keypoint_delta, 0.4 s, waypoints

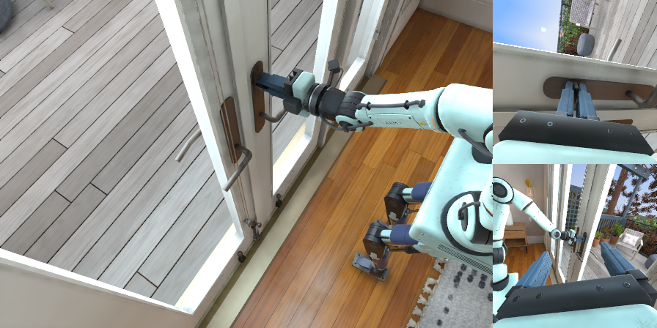R 458 469 699, -87 7 -49, -48 -35 80, 94. L -2 639 536, -81 20 56, 17 98 -11, 11. Camera 1738, -6 89 45, 100 7 0

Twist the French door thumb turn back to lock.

R500500500 L500500500502510499498490501
